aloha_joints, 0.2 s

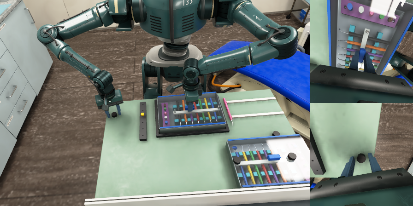R joints 69 68 -101 124 66 -71 -140, 325 -275 865, 0 0 -100, 35 -94 0, 40. L joints 90 27 -113 121 -103 70 12, 325 73 912, 0 0 -100, -99 -11 0, 16. Torso joints 458. Base. Camera 995 27 1647, -68 -11 -72, -7 99 -8
[1.565, 0.479, -1.970, 2.109, -1.790, 1.230, 0.206, 0.14, 1.207, 1.191, -1.756, 2.165, 1.149, -1.233, -2.437, 0.36, 0.458, 0.000, 0.000, 0.000]

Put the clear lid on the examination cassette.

[1.563, 0.479, -1.971, 2.108, -1.792, 1.228, 0.206, 0.28, 1.209, 1.192, -1.754, 2.167, 1.151, -1.235, -2.438, 0.00, 0.458, 0.000, 0.000, 0.000]
